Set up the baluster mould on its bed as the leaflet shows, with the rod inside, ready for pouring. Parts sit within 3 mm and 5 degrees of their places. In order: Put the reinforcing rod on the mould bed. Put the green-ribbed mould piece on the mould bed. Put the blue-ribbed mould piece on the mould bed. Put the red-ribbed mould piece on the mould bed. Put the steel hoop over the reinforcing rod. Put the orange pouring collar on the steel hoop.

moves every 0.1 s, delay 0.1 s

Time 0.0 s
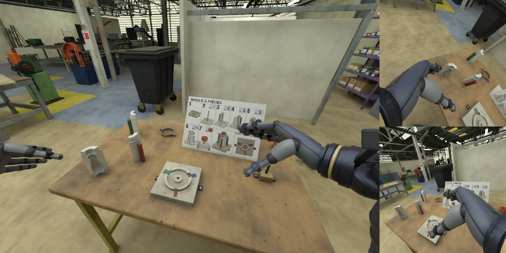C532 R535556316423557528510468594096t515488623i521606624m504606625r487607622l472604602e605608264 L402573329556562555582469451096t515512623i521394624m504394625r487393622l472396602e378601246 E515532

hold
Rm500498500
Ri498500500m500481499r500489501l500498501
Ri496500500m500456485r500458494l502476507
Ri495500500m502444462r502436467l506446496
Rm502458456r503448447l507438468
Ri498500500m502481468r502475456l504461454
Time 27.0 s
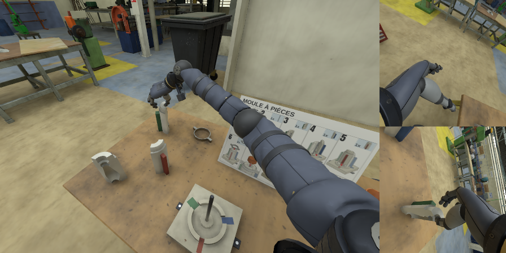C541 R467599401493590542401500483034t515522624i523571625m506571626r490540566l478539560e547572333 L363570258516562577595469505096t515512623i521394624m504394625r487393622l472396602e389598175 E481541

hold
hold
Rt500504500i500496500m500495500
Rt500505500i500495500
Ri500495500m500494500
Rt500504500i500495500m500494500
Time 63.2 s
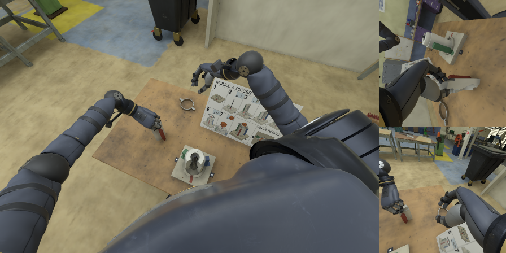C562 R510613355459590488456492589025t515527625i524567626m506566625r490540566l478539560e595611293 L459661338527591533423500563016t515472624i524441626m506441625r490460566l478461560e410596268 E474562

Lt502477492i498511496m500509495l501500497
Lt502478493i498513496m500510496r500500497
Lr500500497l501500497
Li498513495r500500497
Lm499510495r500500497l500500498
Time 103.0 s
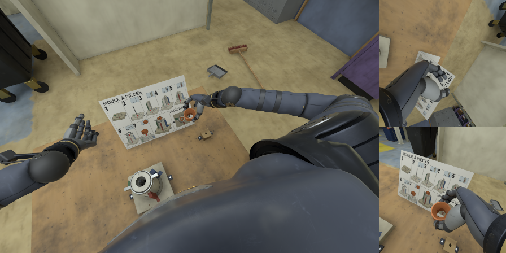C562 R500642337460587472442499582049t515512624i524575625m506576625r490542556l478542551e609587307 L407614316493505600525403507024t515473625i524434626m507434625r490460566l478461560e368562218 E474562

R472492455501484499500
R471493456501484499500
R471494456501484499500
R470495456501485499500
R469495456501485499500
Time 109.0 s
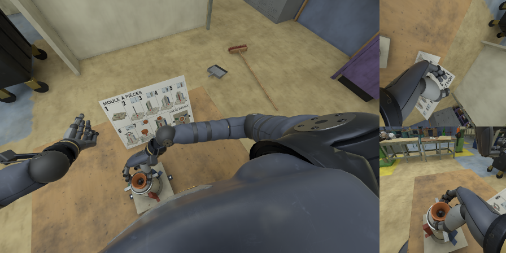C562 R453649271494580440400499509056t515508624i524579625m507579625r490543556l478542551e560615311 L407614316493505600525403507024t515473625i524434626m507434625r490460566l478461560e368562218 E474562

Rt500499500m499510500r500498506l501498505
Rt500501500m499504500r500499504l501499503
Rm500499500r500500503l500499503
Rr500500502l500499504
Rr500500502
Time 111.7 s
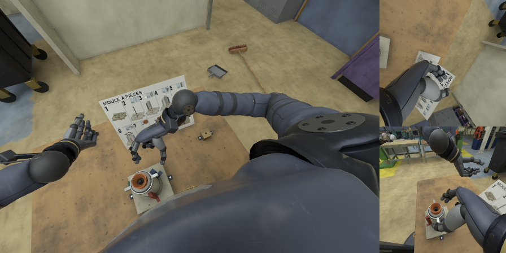C562 R470619282494580440400500510065t515507624i524587625m506587625r490540566l479539560e573601322 L407614316493505600525403507024t515473625i524434626m507434625r490460566l478461560e368562218 E474562

hold
hold
hold
hold
hold
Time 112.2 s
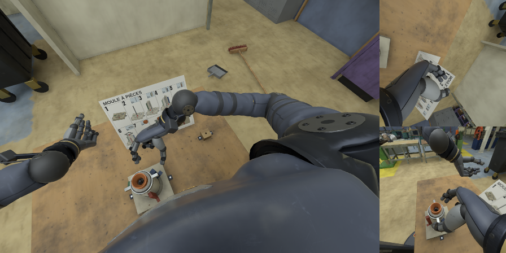C562 R470619282494580440400500509065t515507624i524587625m506587625r490540566l479539560e573601322 L407614316493505600525403507024t515473625i524434626m507434625r490460566l478461560e368562218 E474562

hold
hold
hold
hold
hold
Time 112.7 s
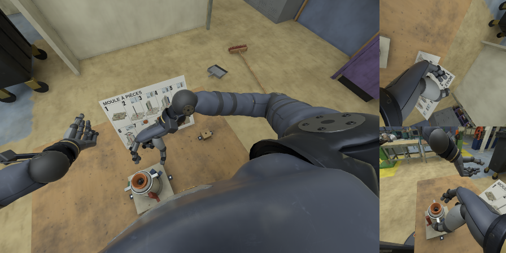C562 R470619282494580440400500509065t515507624i524587625m506587625r490540566l479539560e573601322 L407614316493505600525403507024t515473625i524434626m507434625r490460566l478461560e368562218 E474562

done
